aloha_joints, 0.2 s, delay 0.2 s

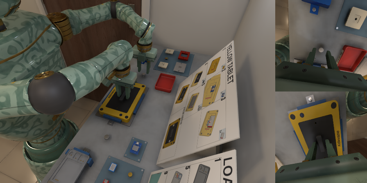R joints 114 -13 -103 79 -103 92 -25, 425 139 42, 0 0 -100, -100 6 0, 30. L joints 102 69 -90 115 125 -109 -12, 458 331 43, 0 -1 -100, 100 -5 0, 34. Torso joints 236. Camera 646 -330 565, -23 68 -70, 95 31 -1
[1.782, 1.200, -1.568, 2.008, 2.184, -1.894, -0.205, 0.31, 1.996, -0.231, -1.802, 1.370, -1.789, 1.607, -0.439, 0.27, 0.236]

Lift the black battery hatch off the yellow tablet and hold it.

[1.838, 1.195, -1.559, 2.003, 2.265, -1.963, -0.169, 0.31, 1.996, -0.231, -1.802, 1.370, -1.789, 1.607, -0.439, 0.27, 0.236]
